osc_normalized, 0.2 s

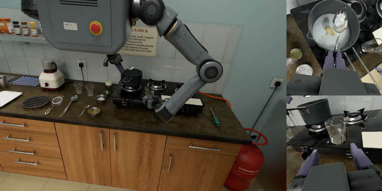R 258 -272 149, 91 31 -27, 32 -95 -1, 83. L 431 -35 271, 33 -41 -85, -61 -78 13, 9. Base. Camera -712 -287 693, 88 6 -47, 10 -99 6

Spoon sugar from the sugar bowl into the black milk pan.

[-0.103, 0.236, -0.060, -0.038, 0.167, -0.163, -0.07, -0.035, -0.057, -0.016, -0.248, 0.221, 0.154, 1.00, 0.000, 0.000, 0.000]
